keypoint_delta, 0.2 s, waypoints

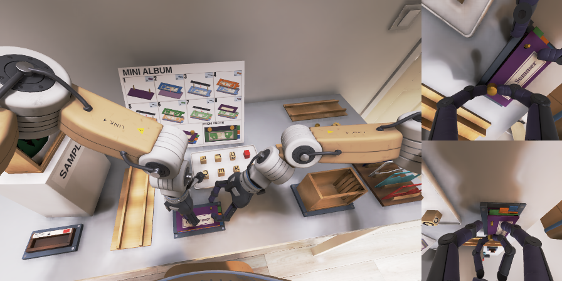R 8 567 212, -58 81 -10, 15 -1 -99, 32, tips 0 -24 146, 0 24 147. L -83 584 198, -1 100 0, 74 1 -68, 12, tips 0 15 129, 0 -13 130. Base. Camera 604, 0 77 63, 100 0 0

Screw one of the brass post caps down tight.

R501505499501502507502503497t500500500i500505502 L500499500485500504514500497t500494497i500510495 B500500500
